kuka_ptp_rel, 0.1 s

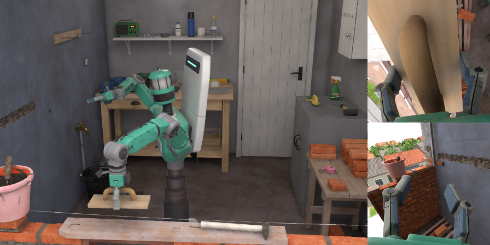R joints 145 57 66 133 -146 -32 114, 473 -133 1273, 79 61 0, 58 -74 -35, 56. L joints 156 45 -25 52 -25 -84 -60, 390 797 1077, 0 0 -100, -30 -95 0, 88. Torso joints 236. Base. Camera 450 2292 1881, -21 -93 -30, -98 22 -1

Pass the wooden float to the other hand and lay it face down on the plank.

L: GRIP(78.2)
